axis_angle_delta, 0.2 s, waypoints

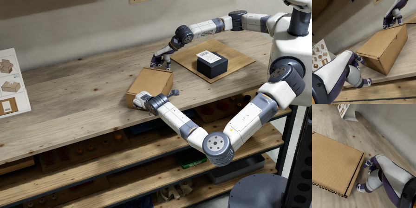R 653 -149 62, 1 34 -94, 100 -4 0, 41, tips 15 8 124, 15 85 126, 6 44 75, -10 40 66, -22 39 60. L 635 144 54, 19 -36 -92, -75 55 -37, 36, tips 15 -12 125, 15 -83 126, 6 -43 74, -10 -41 66, -22 -39 60. Base. Camera 168 1437 1121, 24 -76 -61, -96 -28 -3

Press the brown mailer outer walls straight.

right position: 0.1 0.2 -0.1; gripper: 4.0; thumb: 0.0 0.0 0.0; index: -0.1 0.0 -0.1; middle: 0.0 0.0 0.0; ring: 0.0 0.0 0.0; little: 0.1 0.0 -0.1
left position: 0.0 -0.2 0.0; rotation: 0.01 0.71 0.71 0.6; gripper: 3.7; thumb: 0.0 0.0 0.0; index: 0.0 0.0 -0.1; middle: 0.0 0.0 -0.1; ring: 0.0 0.0 0.0; little: 0.0 0.0 0.0
base: 0.0 0.0 0.0
